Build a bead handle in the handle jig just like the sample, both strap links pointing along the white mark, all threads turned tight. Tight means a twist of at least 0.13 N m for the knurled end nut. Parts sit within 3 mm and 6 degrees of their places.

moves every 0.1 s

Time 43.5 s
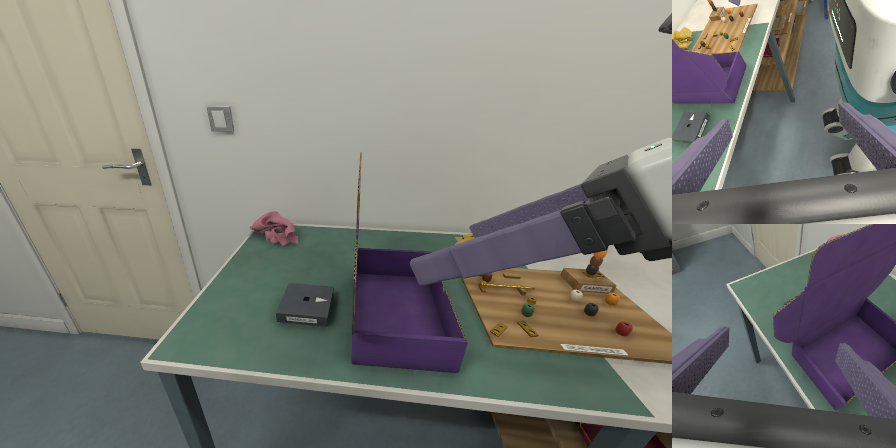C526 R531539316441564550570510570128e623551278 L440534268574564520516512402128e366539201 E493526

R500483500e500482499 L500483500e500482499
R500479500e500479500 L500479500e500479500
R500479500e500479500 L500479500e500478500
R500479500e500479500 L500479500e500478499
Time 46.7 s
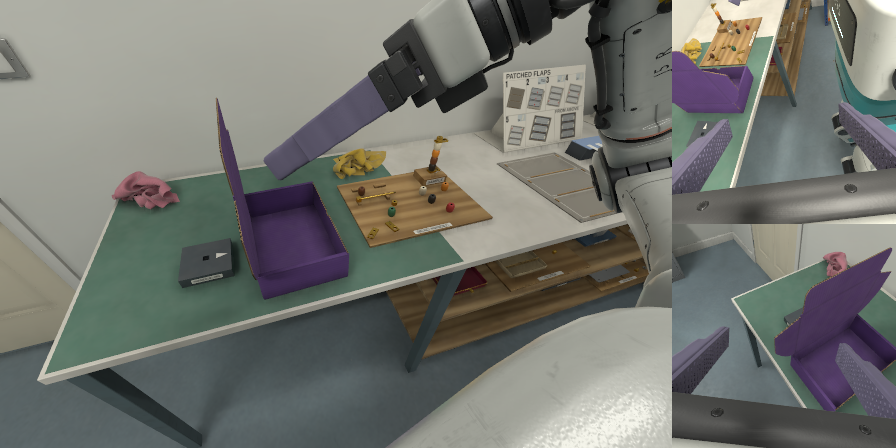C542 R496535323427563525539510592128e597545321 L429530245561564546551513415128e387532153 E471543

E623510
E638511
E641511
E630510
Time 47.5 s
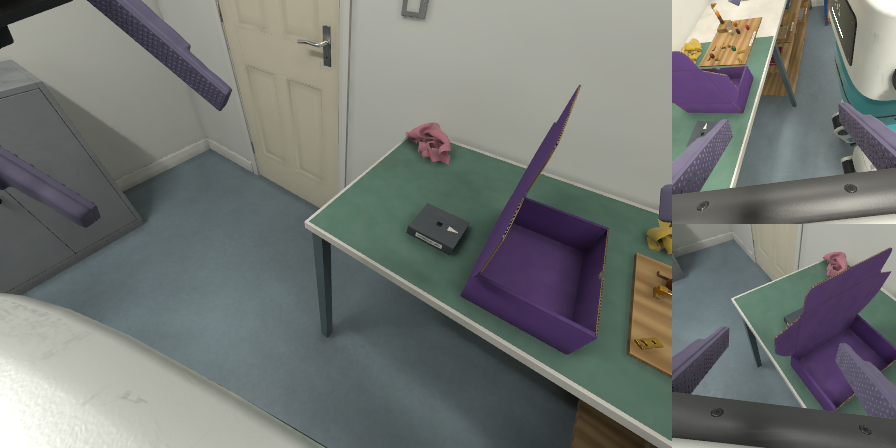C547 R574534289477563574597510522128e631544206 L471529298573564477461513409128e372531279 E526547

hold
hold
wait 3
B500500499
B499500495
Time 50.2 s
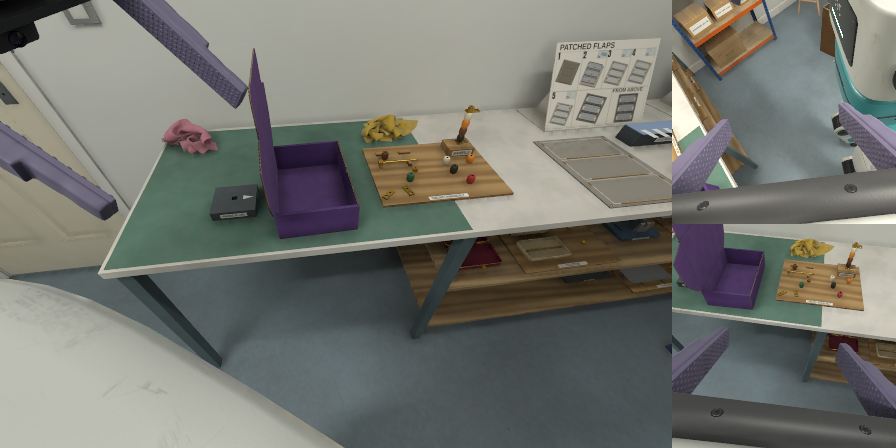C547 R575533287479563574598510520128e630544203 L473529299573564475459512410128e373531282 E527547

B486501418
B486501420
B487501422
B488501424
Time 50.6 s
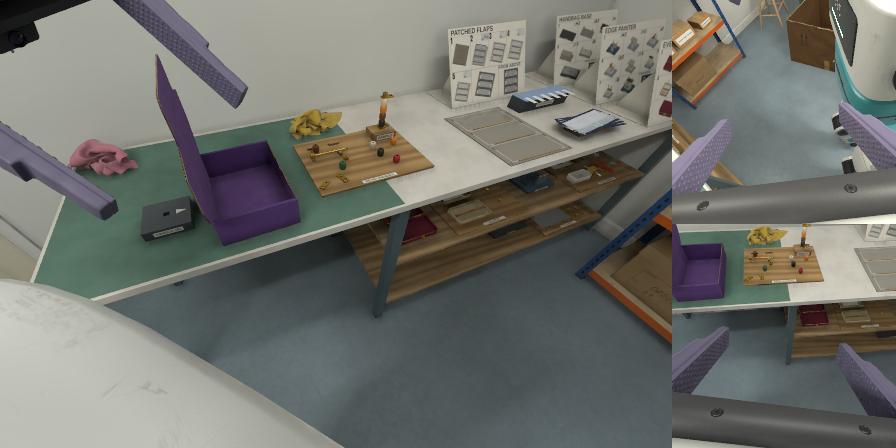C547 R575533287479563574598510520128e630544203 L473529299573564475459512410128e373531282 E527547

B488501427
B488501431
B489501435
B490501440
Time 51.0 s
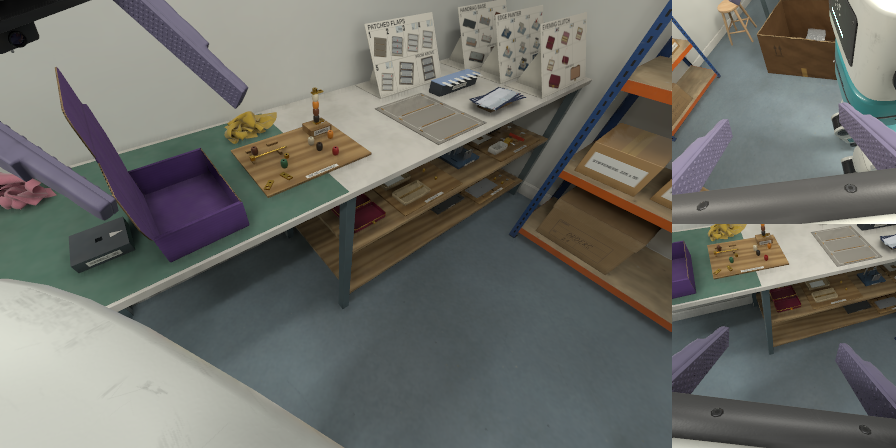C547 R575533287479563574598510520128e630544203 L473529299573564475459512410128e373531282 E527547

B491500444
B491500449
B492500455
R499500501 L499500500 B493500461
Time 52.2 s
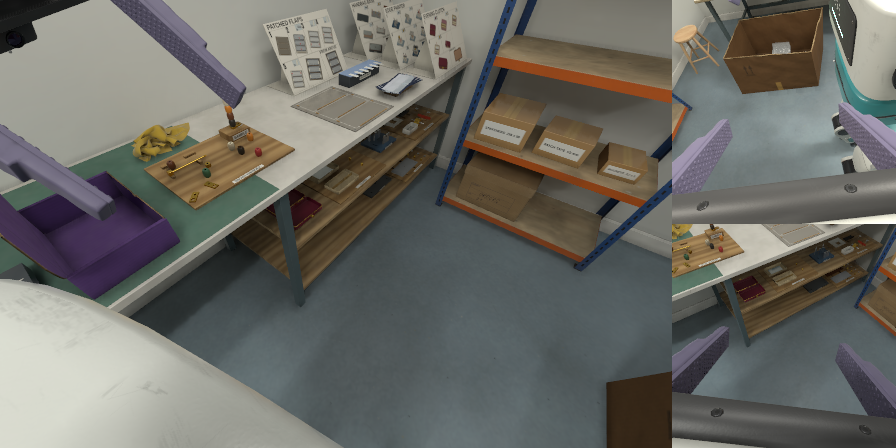C547 R575533288479563574598509520128e630544204 L472529299573564476459513410128e373531282 E527547

R500501502 B523501512
B530501517
L500500501 B536501521
B542501524
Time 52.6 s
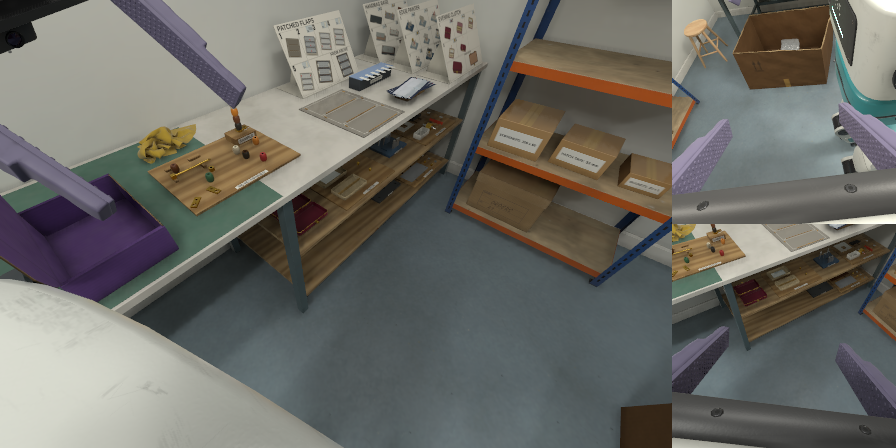C547 R575533288479563574598509520128e630544204 L472529299573564476459513410128e373531282 E527547

B548501527
B554501530
B558501533
B562502535
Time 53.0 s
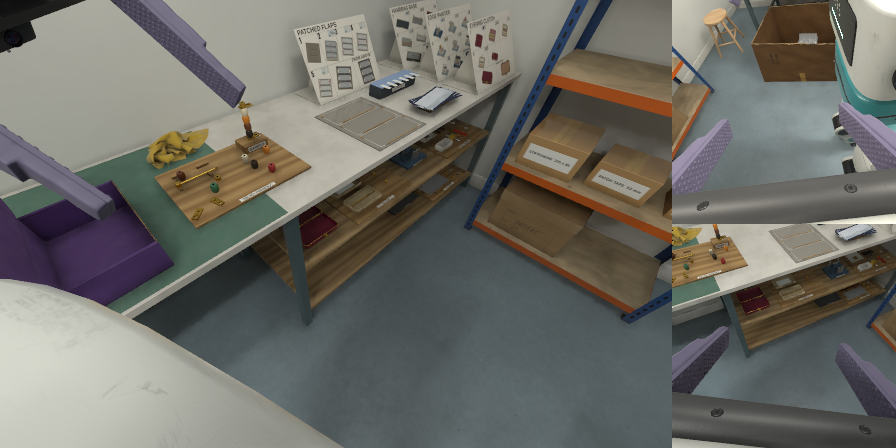C547 R575534288479563574598510520128e630544204 L472529298573564476459513410128e373531282 E527547

B565503537
B568503539
B570502540
R500500501 B570502540
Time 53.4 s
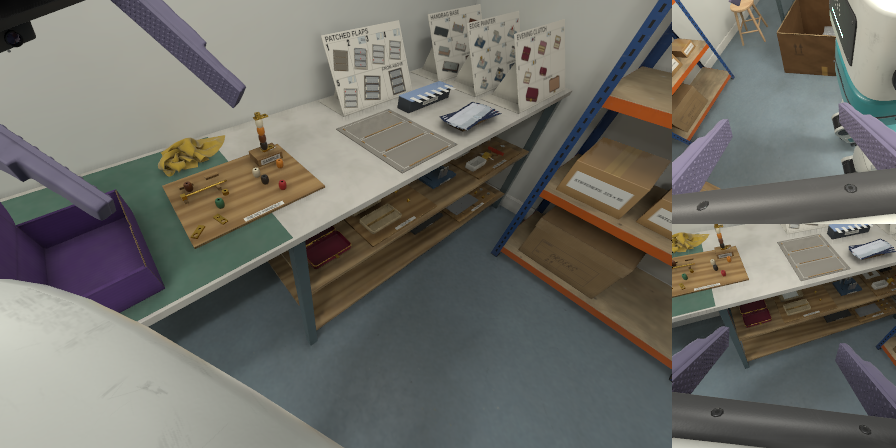C547 R575534288479564574598510520128e630544204 L472529298573564476459513410128e373531282 E527547

B570503540
B569503539
B568502538
B565502537
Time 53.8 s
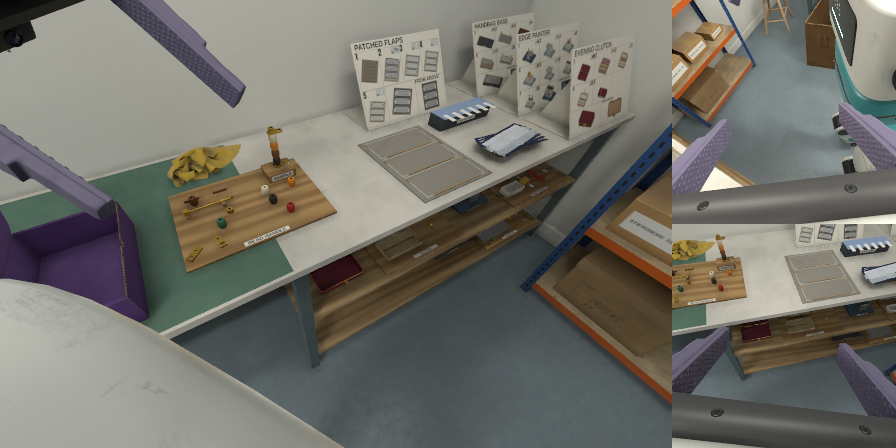C547 R575534288479564574598510520128e630544204 L472529298573564476459513410128e373531281 E527547

B562502535
B558502533
B553502531
B548501527
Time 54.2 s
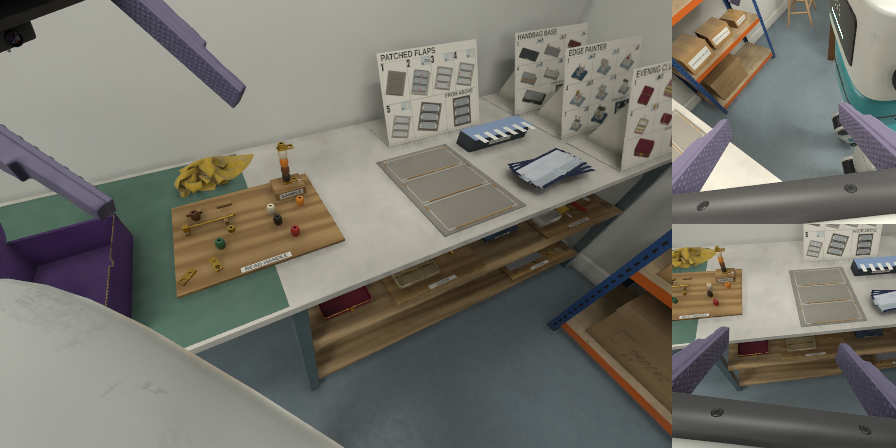C547 R575534288479564574598510520128e630544204 L472529298573564476459512410128e373530281 E527547

B542501524
B536501520
B529500516
R500499498 B522500512
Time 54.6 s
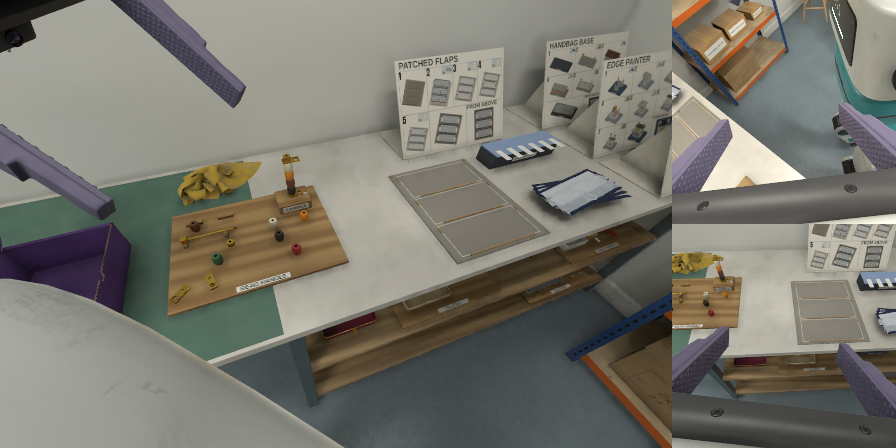C547 R575534288479564574598510520128e630544204 L472529298573564476459512410128e373530281 E527547

B514500509
B506500504
hold
R499500499
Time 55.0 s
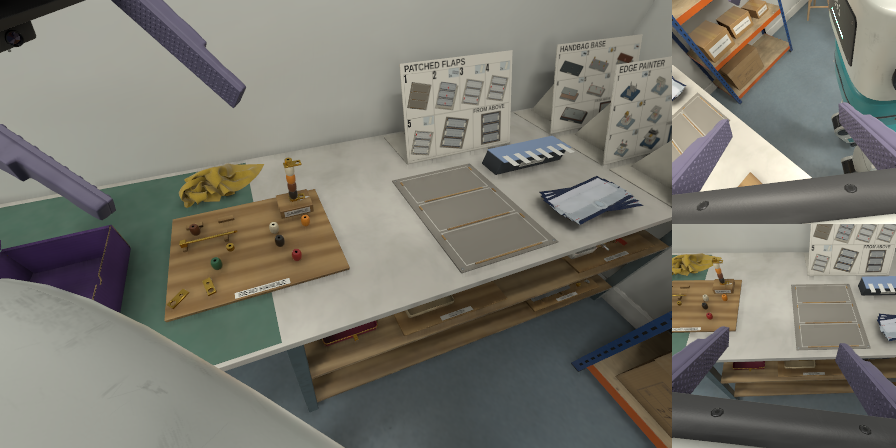C547 R575533288479564574598510520128e630544204 L472529298573564476459512410128e373531282 E527547

hold
hold
hold
hold
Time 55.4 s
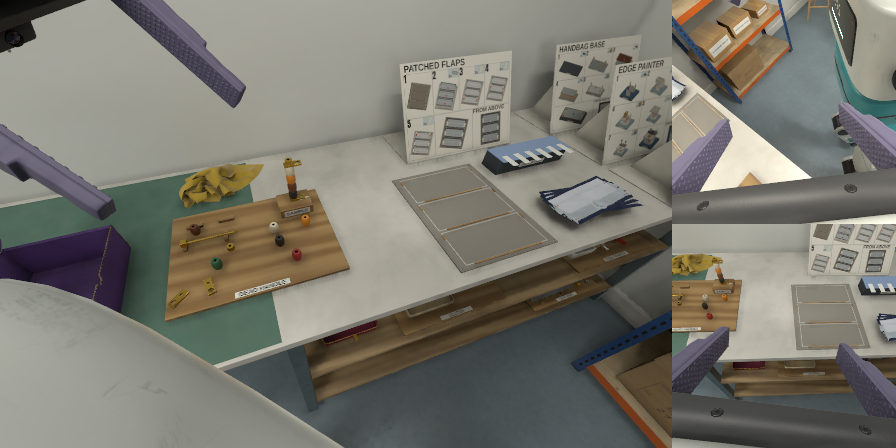C547 R575534288479563574598510520128e630544204 L472529298573564476459513410128e373531282 E527547

L498504503500499502460
L494510507499498505460
L489519514499497508460
L484528520499496512500
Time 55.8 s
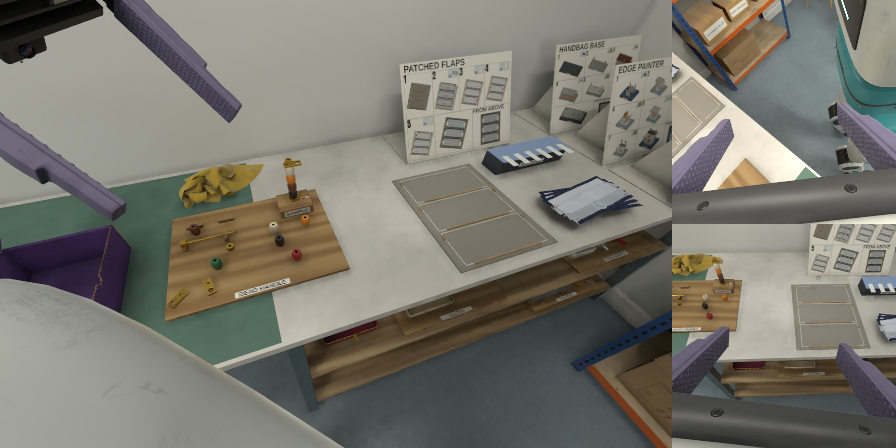C547 R575534288479563574598510520128e630544204 L469535303568570477461508408113e373530282 E527547

L480534524498495516460
L478538527498494518460
L477539529498493518460
L476539528498493518460
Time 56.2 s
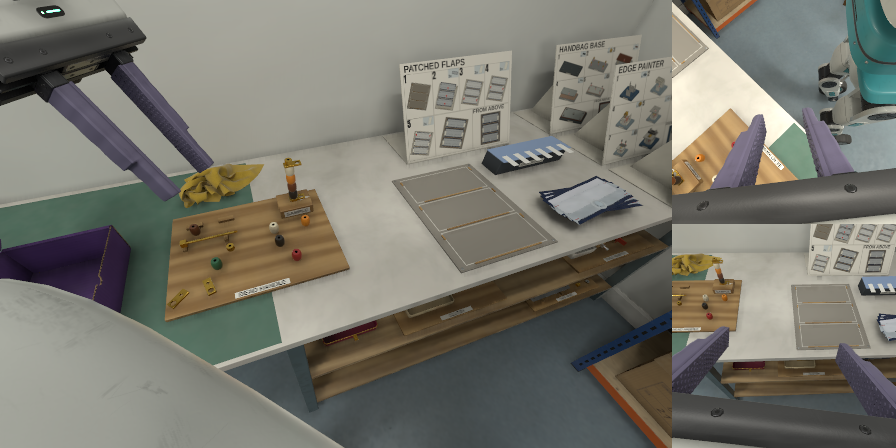C547 R575534288479563574598510520128e630544204 L459551315550584479469495405034e375531286 E527547

L476538528498493519474
L476538528498493519500
L476538528498493519500
L475538528498493519500
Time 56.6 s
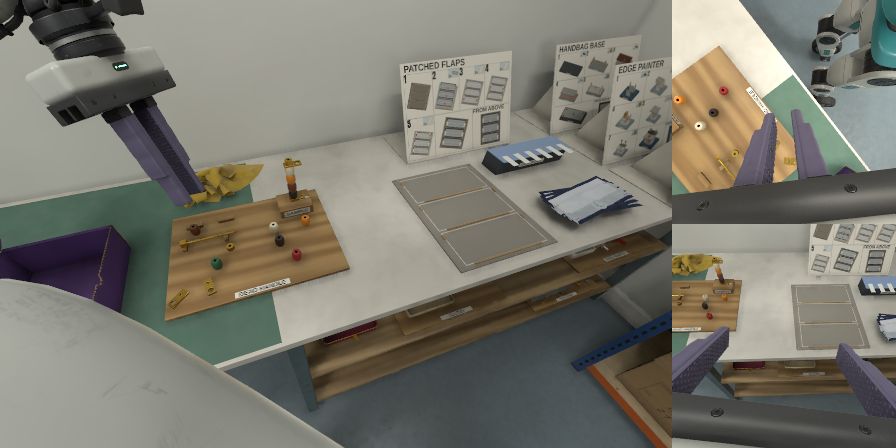C547 R575534288479563574598510520128e630544204 L448568327527594479482484403019e378535294 E527547

L475538528499494519500
L476537528499494519500
L476536528499493518500
L476536528498493518500e515509518
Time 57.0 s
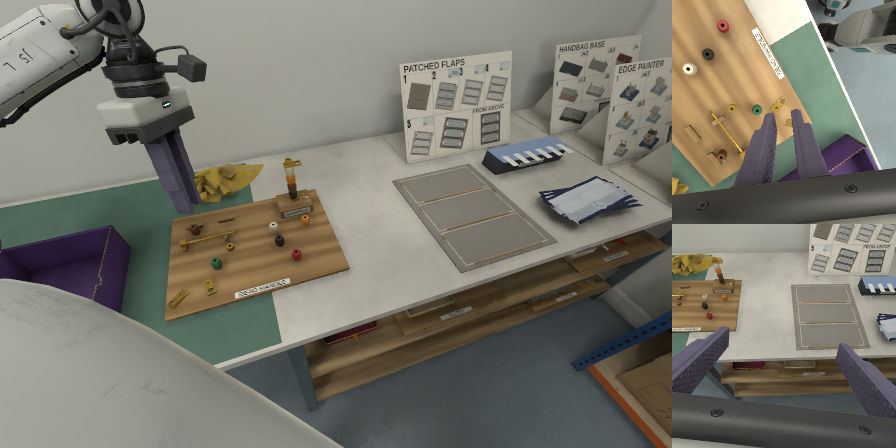C547 R575534288479563574598510520128e630544204 L437585339502597477498477403019e384541302 E527547

L476537528498494519500e516502519
L476536528499494519500e517501518
L476535528499494518500e519505518
L476535527499494518500e523507520
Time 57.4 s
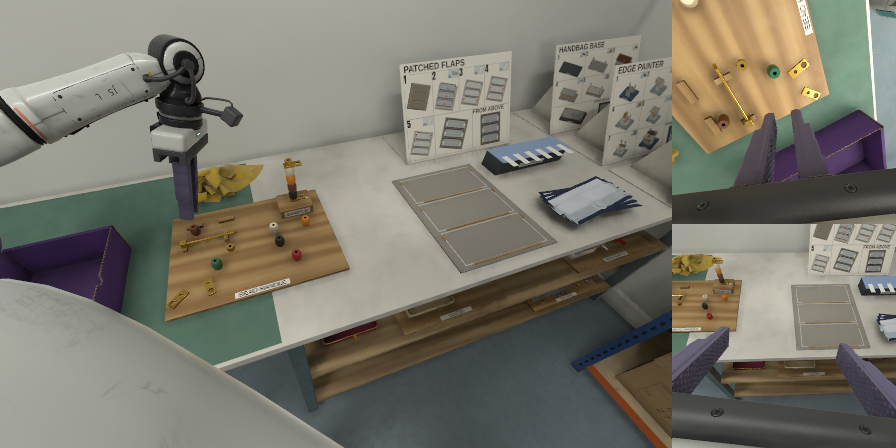C547 R575534288479564574598510520128e630544204 L426601351478593472514474404019e392543311 E527547

L478534525499494519500e525507520
L482533522499494518500e527506519
L486528516500495516500e526504518
L490523510500496514500e524502515
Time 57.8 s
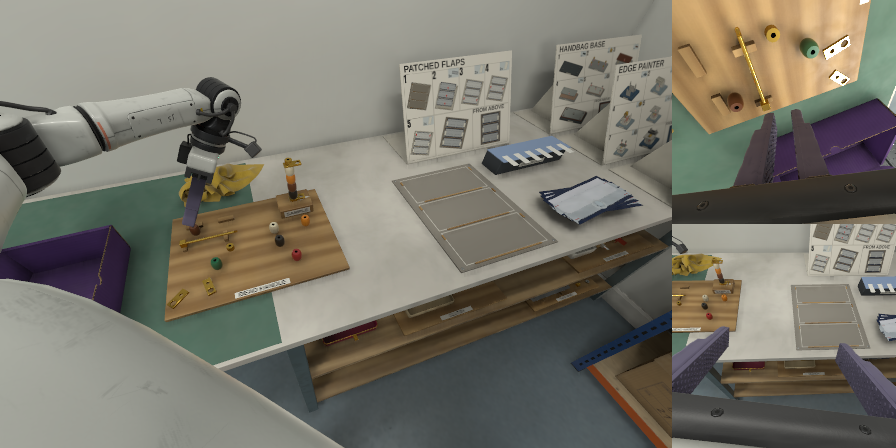C547 R575533288479563574598509520128e630543204 L418614358457584466529477407019e404545319 E527547

L495515505500497510500e518503510
L499509502500498506500e511502505
Le504500502
L500501501
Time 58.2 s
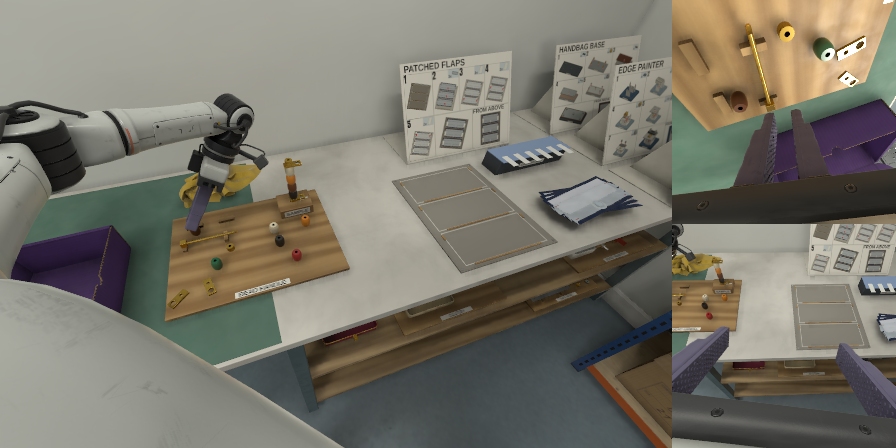C547 R575534288479563574598509520128e630544204 L418617359452580464533479408019e410546322 E527547

L500500501501500500500
L500500500
hold
L500501500
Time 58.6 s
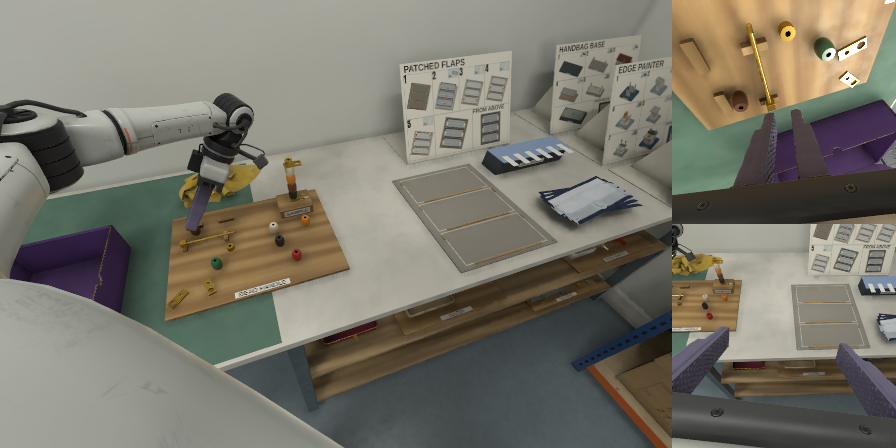C547 R575534288479563574598510520128e630544204 L418617359452580465533480408019e409546322 E527547

L499506501499500501500
L499513503499501503500
L498519504499502504500
L498523504498502504500
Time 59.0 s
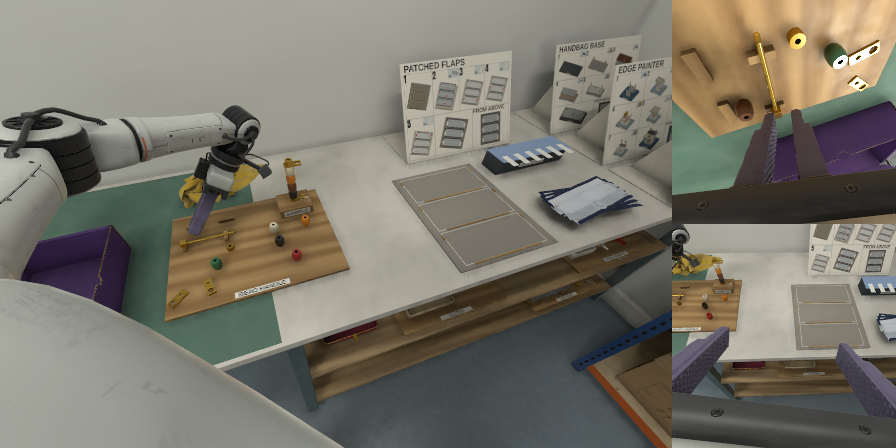C547 R575534288479564574598510520128e630544204 L417624360448577464533479408019e413549324 E527547

L498524503499501503500
L500522502
L500517501
L500511500
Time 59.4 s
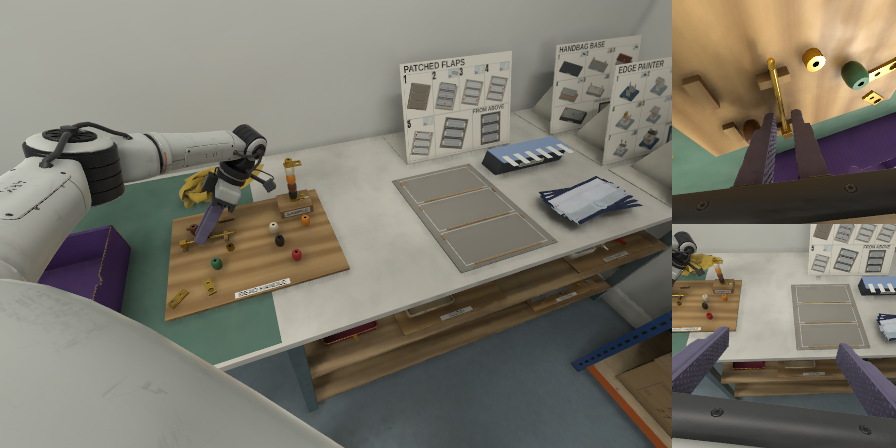C547 R575534288479563574598509520128e630544204 L417632361446576464533479408019e418553325 E527547

L500506500
hold
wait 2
L500500500500500500481
hold
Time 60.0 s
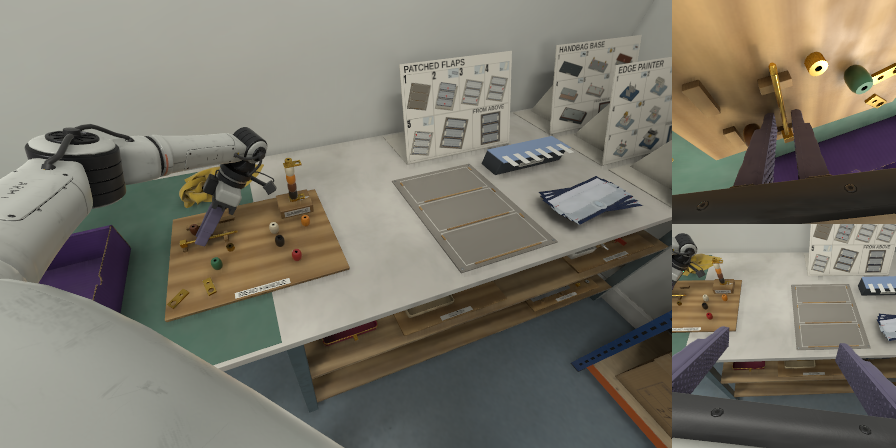C547 R575534288479563574598510520128e630544204 L417633361446576464532479408019e419554325 E527547

hold
hold
hold
hold
L500497500
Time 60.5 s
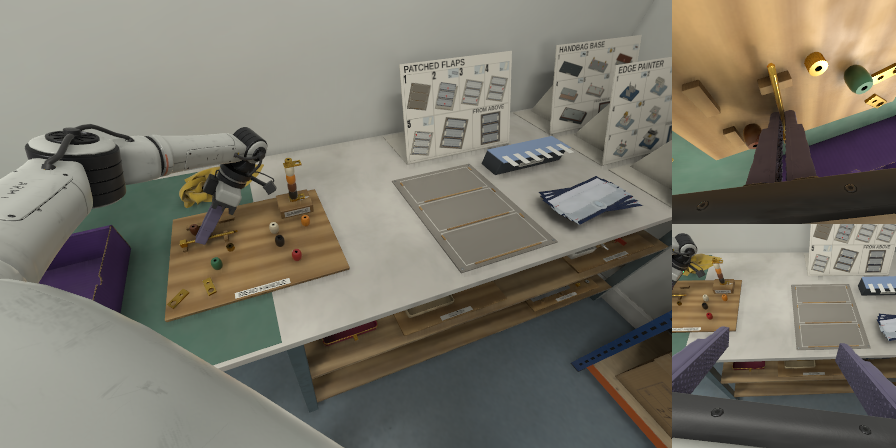C547 R575534288479563574598510520128e630544204 L417633361446576464532479408005e419554325 E527547

L500492500
L501483500
L502473499501499499500
L505464497503497497500
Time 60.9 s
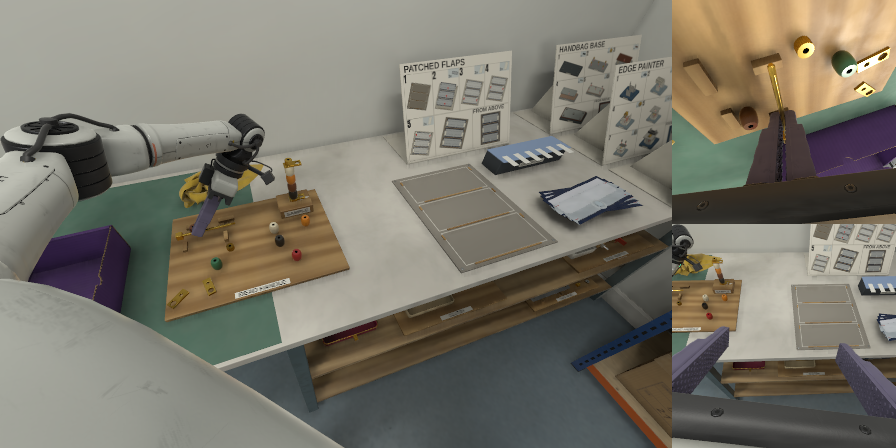C547 R575534288479564574598510520128e630544204 L417624361447577465533481408005e416551324 E527547

L510459495506496494500e475473492
L514457492508495492500e473466490
L518458490510494490500e472471487
L520460490511493489500
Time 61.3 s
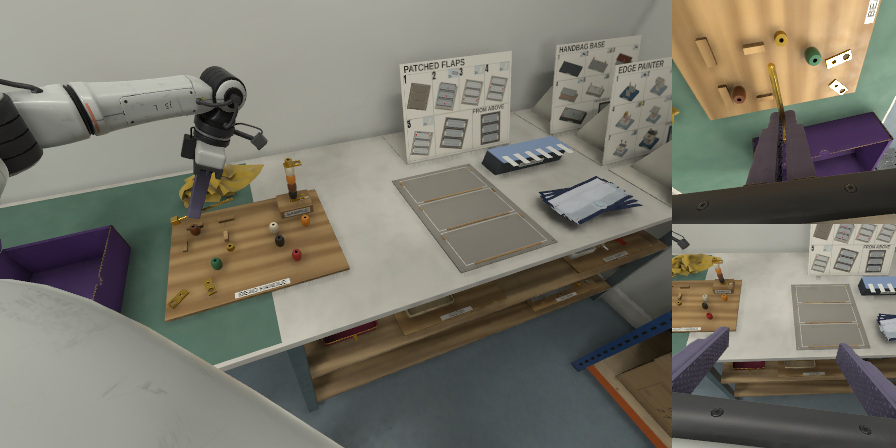C547 R575533288479563574598510520128e630544204 L424605358460588474538490408005e404538320 E527547

L520460490511492488500
L520459490511492488500
L521458490511493488500
L521458491511493488500
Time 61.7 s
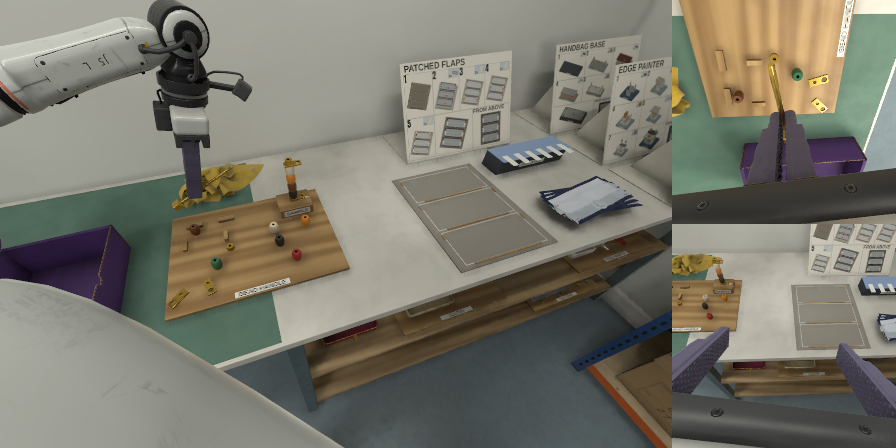C547 R575533288479563574598510520128e630544204 L433587353479597488546499411005e393533312 E527547

L520458491511493488500
L519461492511493489500
L516466493509494491500
L513474495507496493500
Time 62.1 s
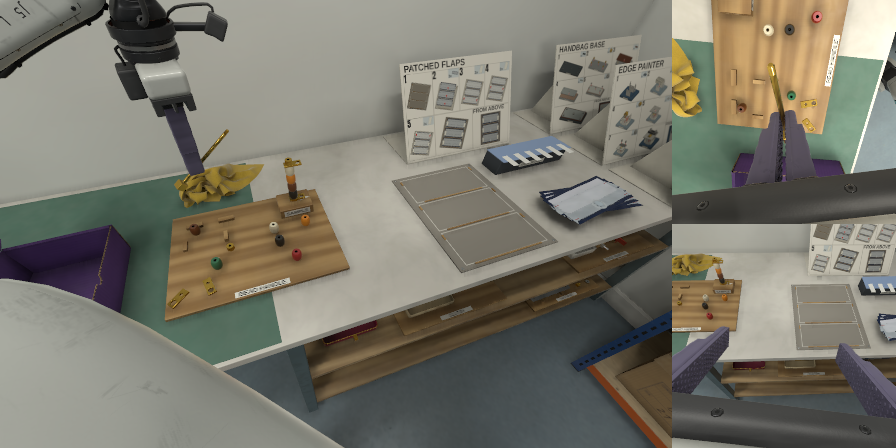C547 R575533288479563574598510520128e630544204 L441571350495600503555505417005e388531307 E527547

L508483497504497495500
L504491498502498497500
L502497499
L501499500
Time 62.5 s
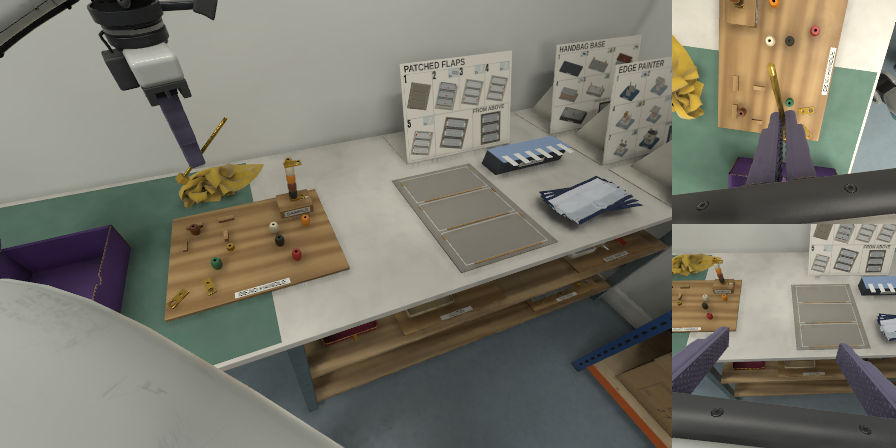C547 R575533288479564574598510520128e630544204 L443568349499600506557505418005e387530305 E527547

hold
hold
B500500503
B500500511
B500500523
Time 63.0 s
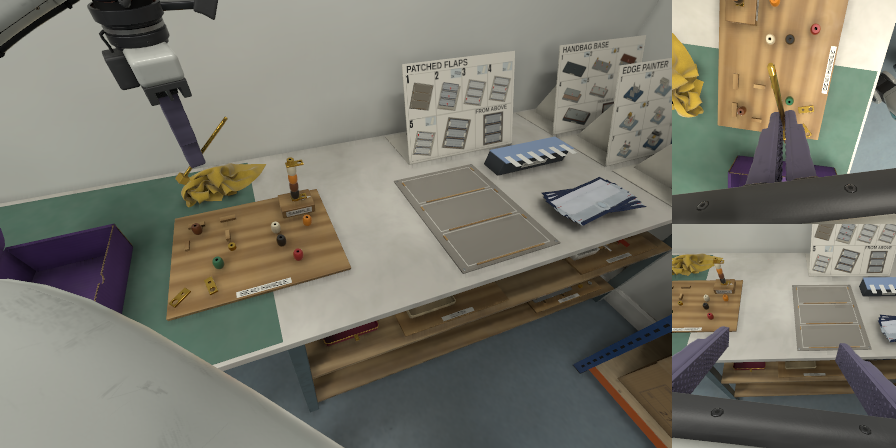C547 R575533288479563574598510520128e630544204 L443567349498600505557505418005e387530306 E527547

L499500500 B500500536
R499500501 B500500547
L499500500 B500500556
L499500500 B500500564
